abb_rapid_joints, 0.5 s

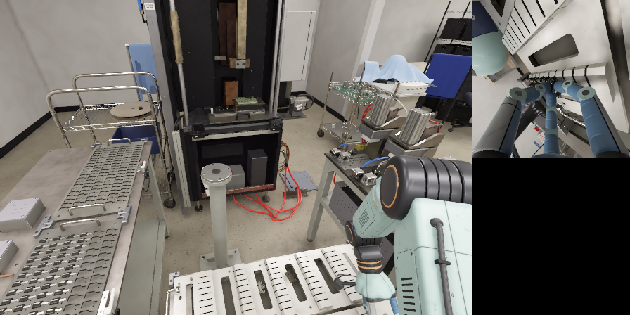R joints 29 46 103 -17 65 42, 238 -238 838, -69 2 -72, 37 -85 -37, 7, tips 0 -10 147, 12 7 147, -9 5 146. Torso joints 279. Base. Camera 60 193 1550, 82 -16 -54, -19 -98 0
MoveAbsJ [28.5,46.3,102.6,-17.1,65.1,42.3], vmax, fine, tool0;
g_MoveTo 6.8;
Set_thumb [0.0,-10.1,147.2];
Set_index [11.9,7.0,147.0];
Set_middle [-8.9,5.3,146.3];
Set_torso [278.7];
Set_base [0.0,0.0,0.0];

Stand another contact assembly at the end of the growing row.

g_MoveTo 17.1;
Set_thumb [0.0,-15.6,147.3];
Set_index [16.3,9.2,147.3];
Set_middle [-13.7,7.5,146.5];
